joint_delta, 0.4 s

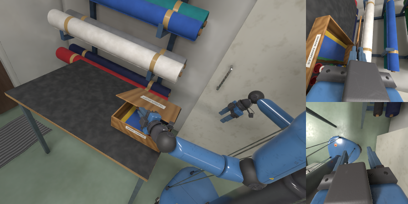R joints 13 -40 134 15 -80 -47, 259 -199 146, 30 19 -93, 54 -84 0, 60. L joints 29 -10 105 65 -53 1, 539 289 239, 91 -32 -27, 14 -39 91, 8. Torso joints 807. Base. Camera 238 676 753, 41 -62 -67, -69 -69 22

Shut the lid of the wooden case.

R501502499500499499500 L551533314703477322499 B500500500
